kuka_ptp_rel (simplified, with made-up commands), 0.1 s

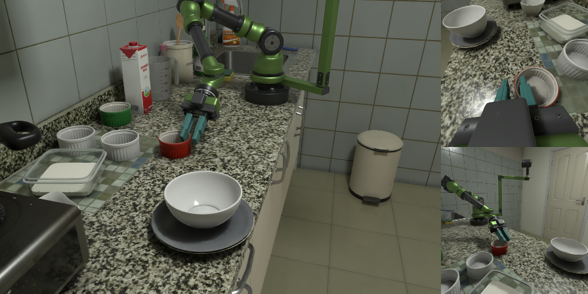R joints 38 62 64 120 -161 42 86, 506 161 53, 73 35 -58, 47 -88 6, 24. Camera 1073 879 476, -62 -65 -45, -73 69 0

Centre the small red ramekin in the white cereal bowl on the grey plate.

GRIP(0.0)
